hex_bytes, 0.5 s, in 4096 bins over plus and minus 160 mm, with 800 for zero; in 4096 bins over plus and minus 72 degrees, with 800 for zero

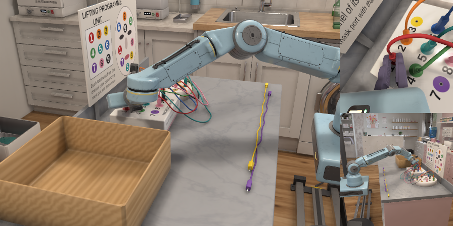R -134 471 1035, -31 58 76, 92 -1 38, 11. Base. Camera 554, 0 44 90, 100 0 0

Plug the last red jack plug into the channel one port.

7EB8247F5800800800A43800800800
